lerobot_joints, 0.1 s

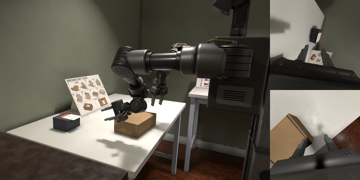R joints 100 36 -113 122 -76 -13 26, 472 -271 143, 18 -10 -98, -50 -86 0, 60. L joints 90 2 -129 96 -63 -72 102, 650 88 136, 93 2 -38, 38 1 93, 44. Torso joints 753. Base. Camera 98 931 476, 40 -90 -19, -91 -42 4
{"right_j1.pos": 99.6, "right_j2.pos": 35.9, "right_j3.pos": -113.1, "right_j4.pos": 122.4, "right_j5.pos": -76.2, "right_j6.pos": -13.4, "right_j7.pos": 25.5, "right_grip.pos": 55, "left_j1.pos": 89.6, "left_j2.pos": 2.1, "left_j3.pos": -128.6, "left_j4.pos": 95.8, "left_j5.pos": -62.9, "left_j6.pos": -71.6, "left_j7.pos": 102.3, "left_grip.pos": 40, "t1.pos": 753.4, "forward.pos": 0.0, "left.pos": 0.0, "turn_left.pos": 0.0}

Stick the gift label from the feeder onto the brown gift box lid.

{"right_j1.pos": 99.4, "right_j2.pos": 35.8, "right_j3.pos": -113.1, "right_j4.pos": 121.6, "right_j5.pos": -76.0, "right_j6.pos": -13.2, "right_j7.pos": 24.7, "right_grip.pos": 55, "left_j1.pos": 90.0, "left_j2.pos": 1.8, "left_j3.pos": -129.8, "left_j4.pos": 95.3, "left_j5.pos": -60.8, "left_j6.pos": -70.8, "left_j7.pos": 101.5, "left_grip.pos": 40, "t1.pos": 753.4, "forward.pos": 5.6, "left.pos": 0.0, "turn_left.pos": 0.0}
